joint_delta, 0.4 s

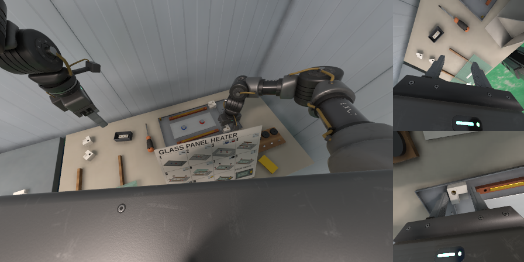R joints 76 25 -106 88 -68 -12 136, 508 -205 885, 0 0 -100, -29 96 0, 52. L joints 132 46 -120 135 -72 21 -57, 392 303 1197, 0 0 -100, -79 -62 0, 63. Torso joints 871. Base. Camera 116 -4 1550, 49 -3 -87, -6 -100 0

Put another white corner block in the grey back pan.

R569531502569462538450518 L469542470472487454426495 B500500500
